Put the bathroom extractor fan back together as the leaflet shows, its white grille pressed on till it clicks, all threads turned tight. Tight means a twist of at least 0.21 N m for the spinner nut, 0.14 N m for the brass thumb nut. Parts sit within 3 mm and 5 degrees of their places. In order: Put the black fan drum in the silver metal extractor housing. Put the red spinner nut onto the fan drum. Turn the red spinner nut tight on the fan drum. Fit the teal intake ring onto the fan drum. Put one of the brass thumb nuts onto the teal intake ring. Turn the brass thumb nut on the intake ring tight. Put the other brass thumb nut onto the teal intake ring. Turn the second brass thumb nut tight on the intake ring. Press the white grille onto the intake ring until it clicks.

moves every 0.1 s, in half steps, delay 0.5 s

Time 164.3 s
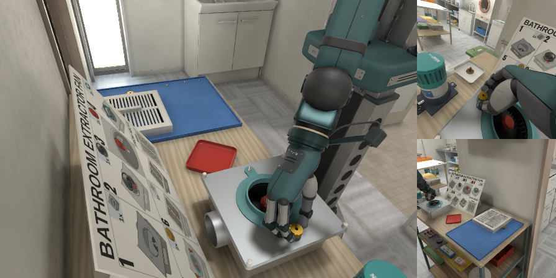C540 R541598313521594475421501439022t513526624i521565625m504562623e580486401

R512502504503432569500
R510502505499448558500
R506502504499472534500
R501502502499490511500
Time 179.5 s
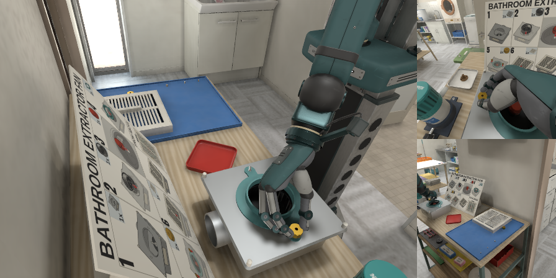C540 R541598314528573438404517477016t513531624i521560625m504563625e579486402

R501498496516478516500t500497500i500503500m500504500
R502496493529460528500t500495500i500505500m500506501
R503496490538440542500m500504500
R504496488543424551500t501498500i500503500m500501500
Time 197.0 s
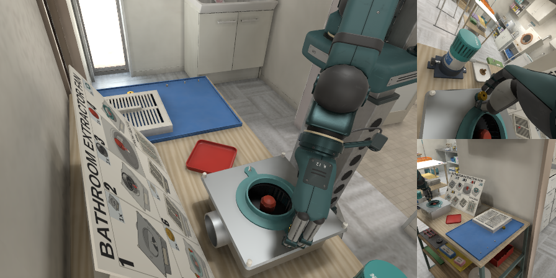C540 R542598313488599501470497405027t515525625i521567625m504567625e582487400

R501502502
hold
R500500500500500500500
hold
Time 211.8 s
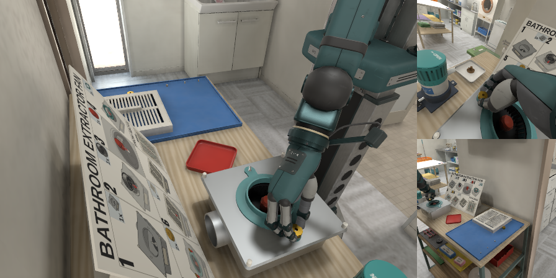C540 R541598314526590465414505450013t512532624i522562626m504560624e580486402

Rt505511497i499497499m500496499
R503504497503496501500t501504499i500499500m500499500
R503504497506490506500t499499500i501501500m500501500
R502502495519476517500t499497500i501503500m500504500
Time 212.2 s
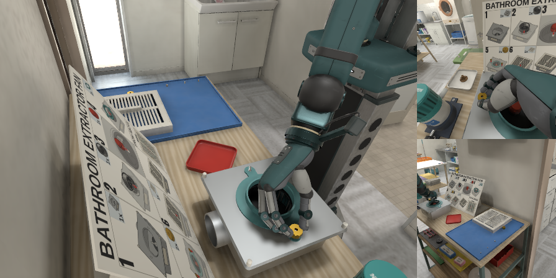C540 R541598314528573437404518478015t512530624i521560625m504562625e579486402

R504500492529460528500t500496500i500504500m500506500
R505498490537440540500
R504496488543422551500i500502500
R506496487543414557500
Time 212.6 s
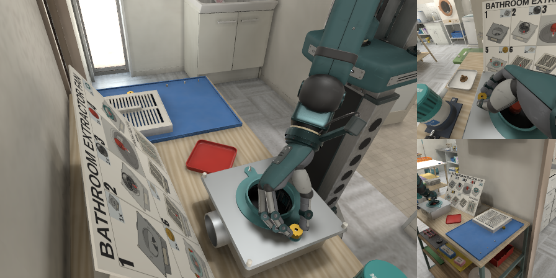C540 R541598314528573438404517477016t513530624i521561625m504562625e579486402

R509498490537410559500t501500500i500502500
R513498494532410561500t502500500
R514500497524410564500
R515500499515412569500t501501500
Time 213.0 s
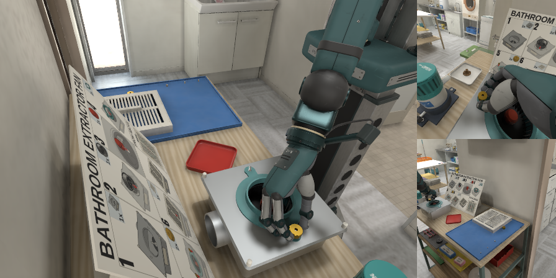C540 R541598314526589463413505452024t513526624i521564625m505566624e580486402

R516502503510418573500
R512502504505432568500
R508502506499448558500i500501501
R506502504499472534500
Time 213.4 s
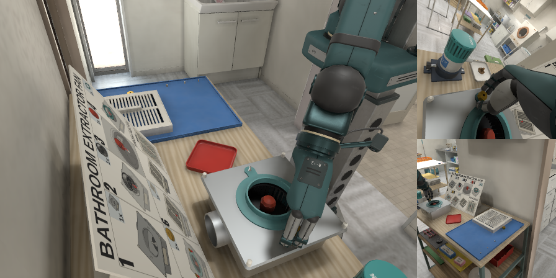C540 R542598313494600499462497408026t514525624i521566625m505567625e582487400

R501502502499492511500
hold
R498500501500500500500
hold
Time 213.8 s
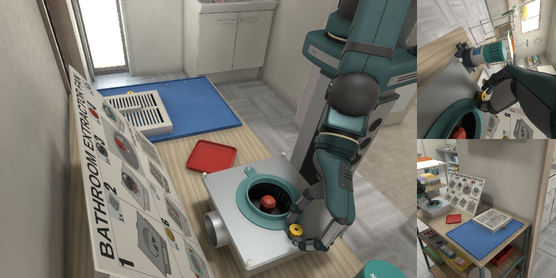C540 R543598313446583489523502403026t515526624i521567625m505567625e585485400

Rt500505500i500493500m500495501
Rm500491501
R500500500499502498500t500505500i500493499m500495500
R500500500501504496500t500500499i500497499
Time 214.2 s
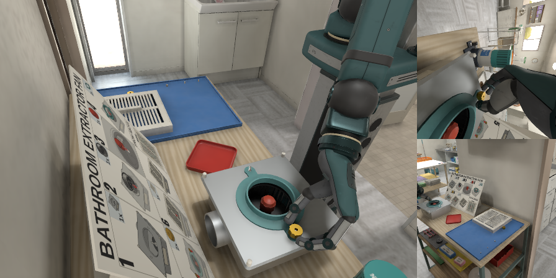C540 R543598313436574481534506406026t515526624i521568626m505567625e585485399

R500498500501506491500t501505498i499495498m500500499
R497498499502516480500t501511497i499492498m500498499
R495498498502528468500t502514496i499490497m500497498
R492496496499548449500t502513497m500497499
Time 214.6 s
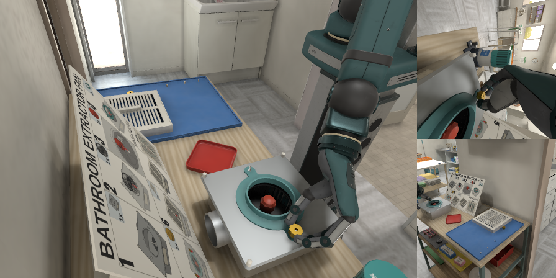C540 R543598313436574481534506406018t515529625i521563626m505561626e585485399

R490498495497568436500
R486498496491580431500
R485500501483586434500
R487500505474590437500
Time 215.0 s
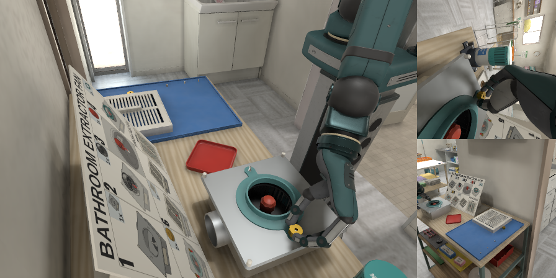C540 R543598313443581487526503403015t514530624i521562626m505560625e585485400

R487502506466592440500
R491502510461590442500
R492504513455586444500
R494504513452580447500t504509497i500492497
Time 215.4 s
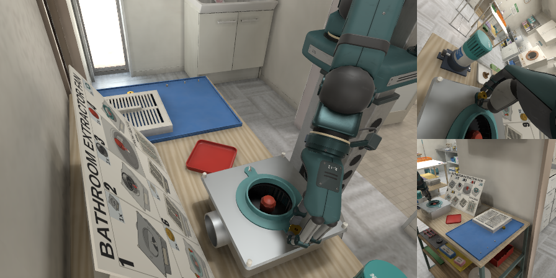C540 R542598313486599502473498404014t514531624i521561626m504560624e583487400

R496504514456568452500t504511497
R499504509472540469500i499491497
R501504504490514489500t505513497i499493498
R501502502
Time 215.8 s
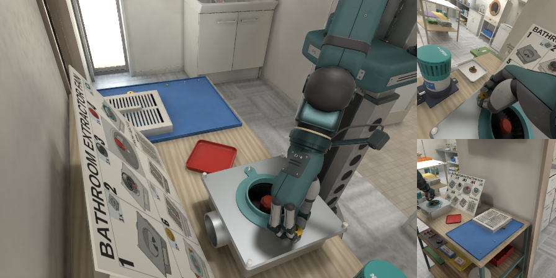C540 R542598313523593471418503443014t513532624i521561625m504560624e580486401

hold
Rt505510497i500495498m499497499
R502502499504496501500t502503499i500498499m500499499
R502502499508490506500t500499500i500501500m500501500
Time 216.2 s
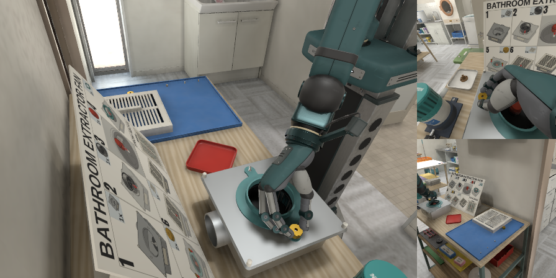C540 R541598314528573437404517477015t512530624i521560625m505562625e579486402

R501500497519476517500t500497500i500503500m500503500
R502498493529460528500t500495500i500505500m500505501
R502498489538440542500
R504496488543422551500t500498500m500504501
R509496489542414555500m500503500
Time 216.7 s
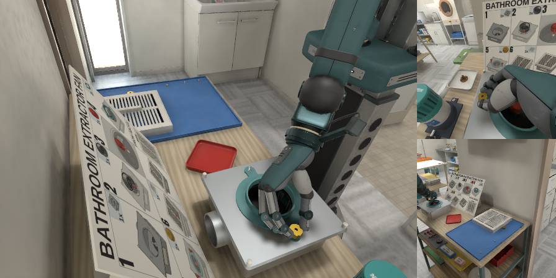C540 R541598314528573438404517477016t512530624i522560625m505562625e579486402

R509496490539410558500t501501500i500502500m500501500
R512498492532410561500t502501500
R513500495524410564500t502501500m499500500
R513500500515414569500
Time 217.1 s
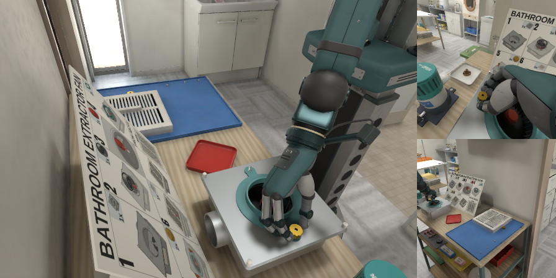C540 R541598314526589463413505451025t512525624i522565625m505565625e580486402

R514502504510418571500t501500500
R513502506503432569500t501500500
R510502505499448558500
R506502504499472534500
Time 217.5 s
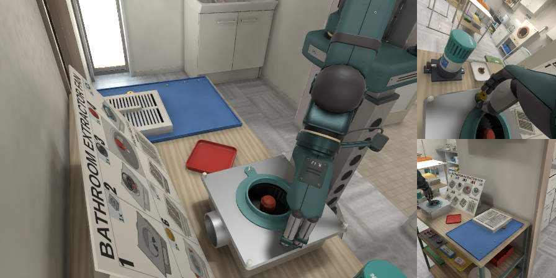C540 R542598313494600500462497407027t513525624i522567625m505568625e582487400

hold
hold
R500500500500500500500
R500500500
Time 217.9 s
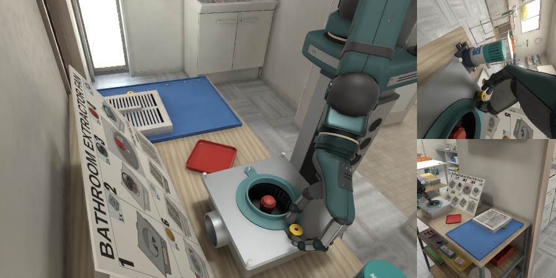C540 R543598313446583489523502403027t514526624i522567625m504568625e585485400

Rt500505500i500495500m500495500
Rm500491500
R500500500501502497500i500495500m500496500
R499498498501504496500t500499500i500495500m500495500
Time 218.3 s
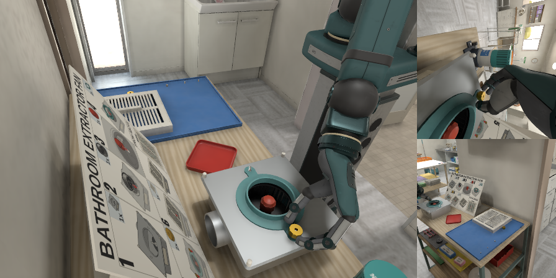C540 R543598313436574481534506406027t515526624i522567625m504568625e586485399

R497498499499506492500t501502500i499499500m501500500
R497500499502516482500t501508498i499497498m500498499
R495498498502528468500t501513497i499494498m500498499
R490498495499548449500t501511497i500494498
R488498496497568436500t501511497i500493498m500497499
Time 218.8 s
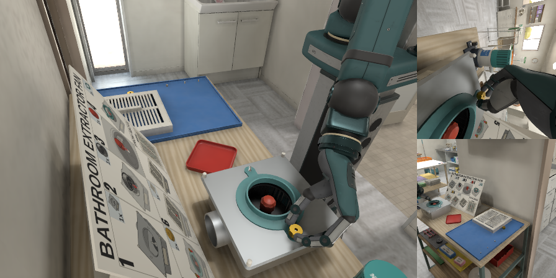C540 R543598313436575481534506406018t515529624i522563625m504561625e585485399

R486498496490580429500t502512497i499492498
R485500499483588432500m500496499
R487500505474590437500t505512497i499493498
R490502508466590440500m500498499
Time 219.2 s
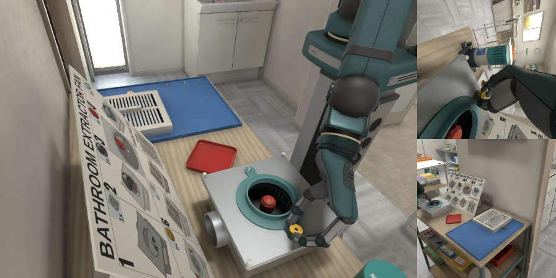C540 R543598313446583489523502403015t515531624i521562625m504560624e585485400

R491504510461590442500
R493504511457588443500
R494504513452580447500
R496504512454568452500
